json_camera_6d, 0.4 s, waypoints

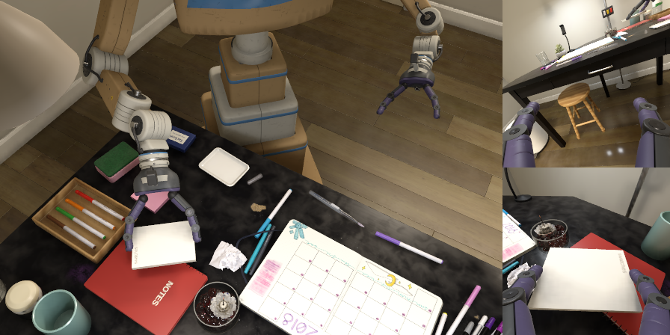R -180 147 886, 13 99 -6, -99 12 -8, 120, tips 0 -69 146, 0 68 146. L 427 -151 1184, -36 85 -38, -85 -13 51, 126, tips 0 75 146, 0 -74 147. Camera 874, 0 -60 -80
{"right": {"position": [-0.180, 0.147, 0.886], "rotation": [0.073, -0.072, -0.995, -0.989, 0.120, -0.081], "gripper": 0.120, "thumb": [0.000, -0.069, 0.146], "index": [0.000, 0.068, 0.146]}, "left": {"position": [0.427, -0.151, 1.184], "rotation": [-0.382, -0.505, -0.774, -0.851, -0.135, 0.508], "gripper": 0.126, "thumb": [0.000, 0.075, 0.146], "index": [0.000, -0.074, 0.147]}}

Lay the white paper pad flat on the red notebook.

{"right": {"position": [-0.201, 0.180, 0.872], "rotation": [-0.123, -0.075, -0.990, -0.975, -0.175, 0.135], "gripper": 0.105, "thumb": [0.000, -0.057, 0.148], "index": [0.000, 0.050, 0.150]}, "left": {"position": [0.426, -0.151, 1.185], "rotation": [-0.382, -0.506, -0.773, -0.851, -0.134, 0.508], "gripper": 0.126, "thumb": [0.000, 0.075, 0.146], "index": [0.000, -0.074, 0.147]}}
